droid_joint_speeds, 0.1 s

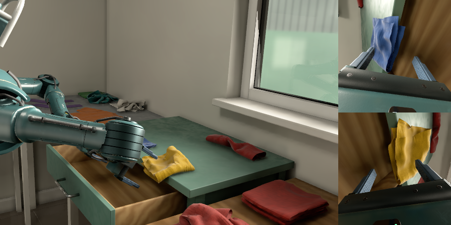R joints 87 49 -111 129 -162 74 9, 489 -172 825, 80 0 -60, 60 1 80, 99. L joints 84 28 -110 123 16 -89 18, 486 78 824, 84 2 -53, -54 0 -84, 96. Torso joints 288. Base. Camera -68 -1109 1291, 55 80 -24, 83 -56 4

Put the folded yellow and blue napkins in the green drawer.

[0.00, -0.06, 0.04, -0.20, 0.05, -0.14, -0.06, 0.07, -0.02, 0.00, -0.01, -0.13, -0.07, 0.11, 0.00, 0.12, 0.004, 0.000, 0.000, 0.00]
